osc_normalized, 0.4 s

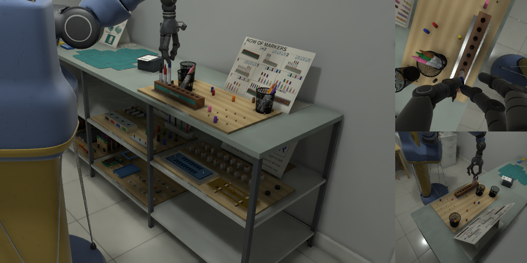R 511 -561 1005, -1 -6 -100, -81 58 -3, 15, tips 0 -10 177, 15 45 178, -15 9 177. Base. Camera -1261 -479 1462, 90 -11 -43, -11 -99 4

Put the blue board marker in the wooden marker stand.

[0.004, 0.002, -0.064, 0.000, 0.000, 0.000, 0.99, 0.000, 0.000, 0.000, 0.000, 0.000, 0.000, 0.000, 0.000, 0.000, 0.000, 0.000, 0.000]
